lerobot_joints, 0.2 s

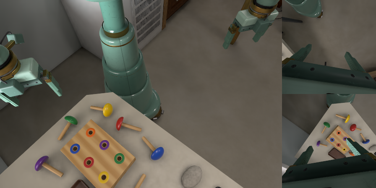R joints 39 46 -61 96 87 -100 74, 404 -272 1101, 0 0 -100, 0 100 0, 110. L joints 0 19 15 93 59 -120 28, 327 423 1040, 0 0 -100, 0 100 0, 110. Torso joints 651. Camera 714 -29 1514, -50 8 -86, 25 97 -5
{"right_j1.pos": 39.1, "right_j2.pos": 46.2, "right_j3.pos": -60.6, "right_j4.pos": 96.4, "right_j5.pos": 86.5, "right_j6.pos": -99.9, "right_j7.pos": 74.0, "right_grip.pos": 100, "left_j1.pos": -0.2, "left_j2.pos": 18.6, "left_j3.pos": 14.9, "left_j4.pos": 93.1, "left_j5.pos": 59.2, "left_j6.pos": -120.2, "left_j7.pos": 27.8, "left_grip.pos": 100, "t1.pos": 651.2}

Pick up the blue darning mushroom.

{"right_j1.pos": 41.4, "right_j2.pos": 47.7, "right_j3.pos": -60.7, "right_j4.pos": 99.5, "right_j5.pos": 90.4, "right_j6.pos": -103.3, "right_j7.pos": 76.9, "right_grip.pos": 100, "left_j1.pos": -0.4, "left_j2.pos": 19.0, "left_j3.pos": 14.7, "left_j4.pos": 93.9, "left_j5.pos": 60.1, "left_j6.pos": -120.9, "left_j7.pos": 28.8, "left_grip.pos": 100, "t1.pos": 627.8}
